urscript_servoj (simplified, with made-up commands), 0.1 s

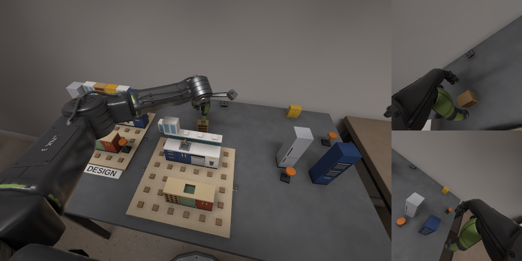R joints 112 80 -89 109 -97 77 -150, 461 -390 298, 1 1 -100, 100 0 1, 74, tips 15 2 124, 24 91 126, 7 91 125, -10 40 66, -21 39 59. L joints 78 22 -85 76 45 -71 68, 632 94 89, 0 0 -100, -99 -14 0, 76, tips 15 -1 124, 24 -92 126, 7 -92 126, -10 -40 66, -21 -39 59. Torso joints 455. Base. Head 12 47. Camera 101 14 573, 66 14 -73, 21 -98 0
right: servoj([1.9500, 1.4037, -1.5495, 1.9091, -1.6964, 1.3457, -2.6181])
right: rq_move(58)
right: set_thumb([0.015, 0.002, 0.124])
right: set_index([0.024, 0.091, 0.126])
right: set_middle([0.007, 0.091, 0.125])
right: set_ring([-0.010, 0.040, 0.066])
right: set_little([-0.021, 0.039, 0.059])
left: servoj([1.3600, 0.3854, -1.4846, 1.3292, 0.7845, -1.2466, 1.1875])
left: rq_move(53)
left: set_thumb([0.015, -0.001, 0.124])
left: set_index([0.024, -0.092, 0.126])
left: set_middle([0.007, -0.092, 0.126])
left: set_ring([-0.010, -0.040, 0.066])
left: set_little([-0.021, -0.039, 0.059])
set_torso([0.455])
set_base([0.000, 0.000, 0.0000])
set_head([0.2105, 0.8212])

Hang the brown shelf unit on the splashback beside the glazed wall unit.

right: rq_move(57)
right: set_middle([0.006, 0.091, 0.125])
left: servoj([1.3524, 0.3886, -1.4864, 1.3334, 0.7778, -1.2428, 1.1925])
left: rq_move(65)
left: set_thumb([0.015, -0.008, 0.124])
left: set_index([0.024, -0.087, 0.126])
left: set_middle([0.007, -0.086, 0.126])
left: set_little([-0.022, -0.039, 0.059])
set_base([0.000, 0.000, -0.0002])
